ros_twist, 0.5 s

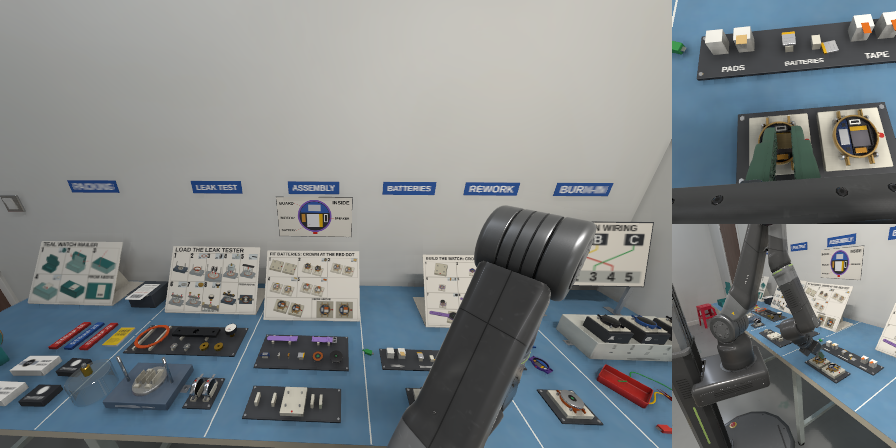R 413 -113 57, 61 16 -78, 26 -97 0, 14. Base. Camera -80 26 742, 89 28 -35, 30 -96 0

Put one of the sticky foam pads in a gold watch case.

twist: {linear: {x: 0.001, y: 0.000, z: -0.015}, angular: {x: 0.00, y: 0.00, z: 0.00}}
gripper: {position: 0.010}
cmd_vel: {linear: {x: 0.000, y: 0.000}, angular: {z: 0.000}}
